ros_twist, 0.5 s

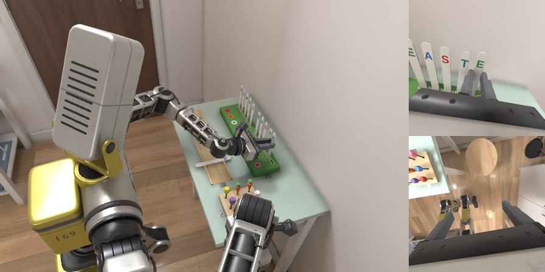R 298 -286 261, 0 0 -100, 0 -100 0, 110. L 635 118 111, 98 -7 -19, -7 -100 1, 17. Base. Camera 114 -502 947, 26 64 -72, 93 -37 1

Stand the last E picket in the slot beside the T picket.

right_twist: {linear: {x: 0.000, y: 0.000, z: 0.000}, angular: {x: 0.00, y: 0.00, z: 0.00}}
right_gripper: {position: 0.110}
left_twist: {linear: {x: 0.000, y: 0.000, z: -0.012}, angular: {x: 0.00, y: 0.00, z: 0.00}}
left_gripper: {position: 0.000}
cmd_vel: {linear: {x: 0.000, y: 0.000}, angular: {z: 0.000}}
